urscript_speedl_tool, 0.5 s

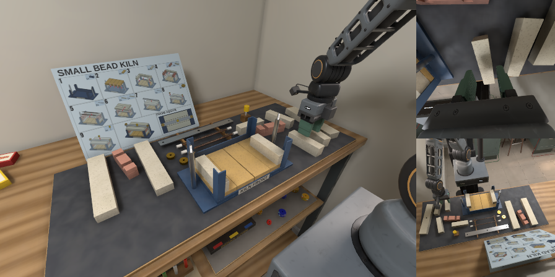R 323 325 517, 0 100 0, 85 0 52, 42. Base. Camera 410, -1 57 82, 100 1 0

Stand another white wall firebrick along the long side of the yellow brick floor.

speedl(in_tool([-0.001, 0.001, 0.036, 0.00, 0.00, 0.00]), a=5)
rq_move(141)
set_base([0.000, 0.000, 0.000])
